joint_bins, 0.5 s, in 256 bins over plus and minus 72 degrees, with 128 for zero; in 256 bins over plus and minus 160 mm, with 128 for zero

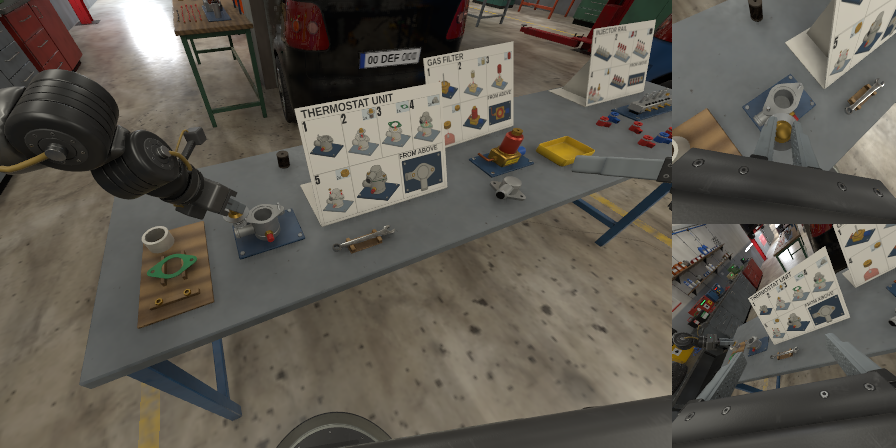R joints 64 118 -54 139 -18 15 -54, 390 -404 1211, 77 52 -38, 39 -85 -36, 110. L joints 98 38 -87 121 -71 -16 -42, 551 151 1045, 46 -31 -83, -55 -83 0, 21. Torso joints 737. Base. Head -7 48. Camera 128 -10 1431, 66 -8 -74, -12 -99 0

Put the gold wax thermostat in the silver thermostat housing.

128 128 128 128 128 128 128 255 124 117 127 106 133 127 115 39 128 128 128 128 128 128
